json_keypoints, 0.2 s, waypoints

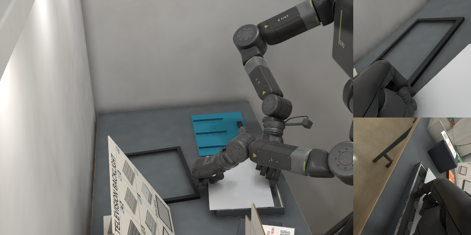R 325 114 824, 25 -2 -97, 11 99 1, 63, tips 17 -8 123, 15 98 125, 6 43 74, -10 41 66, -22 39 60. L 516 99 814, 2 -20 -98, -91 39 -10, 0, tips 21 -44 80, 19 -40 121, 6 -43 74, -10 -40 66, -22 -39 60. Base. Camera 693 1589 1827, -6 -89 -46, -99 9 -5
{"right": {"points": [295.6, 116.1, 940.0, 320.4, 72.7, 823.2, 329.6, 155.5, 824.1], "thumb": [17.2, -7.7, 122.9], "index": [14.7, 97.9, 125.4], "middle": [6.2, 43.4, 74.0], "ring": [-9.8, 40.5, 65.9], "little": [-21.6, 38.8, 59.6]}, "left": {"points": [513.5, 123.0, 931.6, 506.7, 102.7, 813.1, 525.0, 94.8, 815.1], "thumb": [21.0, -44.0, 80.2], "index": [18.9, -39.7, 120.8], "middle": [6.3, -43.3, 74.3], "ring": [-10.1, -40.1, 66.1], "little": [-22.3, -38.8, 59.8]}, "base": [0.0, 0.0, 0.000]}

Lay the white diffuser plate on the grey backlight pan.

{"right": {"points": [289.3, 115.0, 942.0, 314.1, 71.9, 825.1, 323.5, 154.0, 826.1], "thumb": [16.7, -8.2, 122.4], "index": [13.7, 95.9, 126.4], "middle": [6.2, 43.5, 73.9], "ring": [-9.8, 40.6, 66.0], "little": [-21.4, 38.8, 59.6]}, "left": {"points": [522.2, 121.3, 934.5, 515.5, 101.3, 815.9, 533.8, 93.4, 817.9], "thumb": [20.9, -44.6, 79.8], "index": [19.6, -35.3, 118.5], "middle": [6.1, -42.8, 74.6], "ring": [-10.2, -40.3, 65.8], "little": [-22.6, -38.3, 59.6]}, "base": [-0.2, 0.0, 0.000]}
